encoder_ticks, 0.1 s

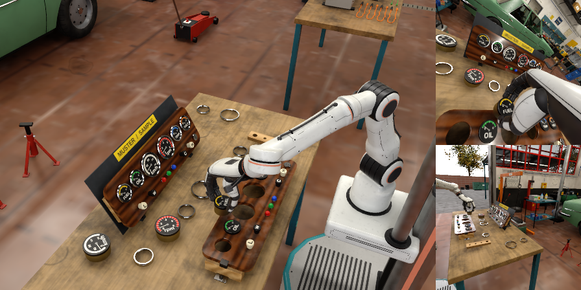R joints -55 18 85 -65 89 66, 511 415 139, 1 -1 -100, 89 -46 2, 47, tips 21 29 177, 34 96 178, 9 98 178, -14 60 79, -31 60 72. Torso joints 391. Base. Camera 182 1294 1114, 29 -73 -62, -92 -39 3
1421,2258,3012,1304,3064,2797,47,21,29,177,34,96,178,9,98,178,-14,60,79,-31,60,72,391,0,0,2048

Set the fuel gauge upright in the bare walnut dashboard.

1369,2344,2886,1265,3195,2801,32,25,65,166,32,78,173,8,79,172,-14,60,79,-31,60,72,391,0,0,2048
